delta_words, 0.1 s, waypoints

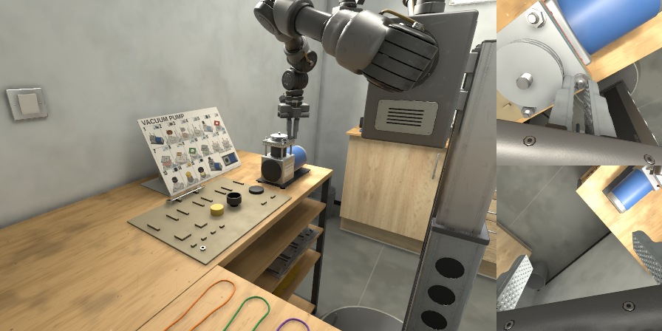R 376 -88 1179, -1 100 0, -91 -1 -41, 110. L 171 253 1047, 0 100 0, 99 0 15, 12. Base. Camera 444, 0 34 94, 100 0 0

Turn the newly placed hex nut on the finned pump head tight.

R right 0 L right 3 up 4 ccw 19 open 5 B500500501
